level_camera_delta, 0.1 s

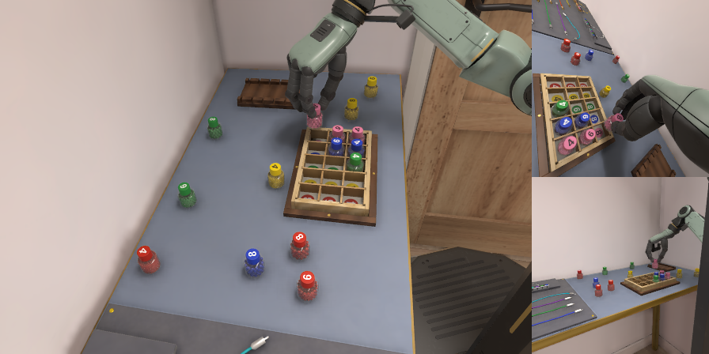R 62 466 656, -7 100 -3, -86 -8 -50, 13, tips 19 40 148, 31 72 150, 8 72 149, -13 51 68. Base. Camera 574, -6 71 70, 100 8 0

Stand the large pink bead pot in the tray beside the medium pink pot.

R508517503500500499487t501511497i499495498m500496498r500500500 B500500500
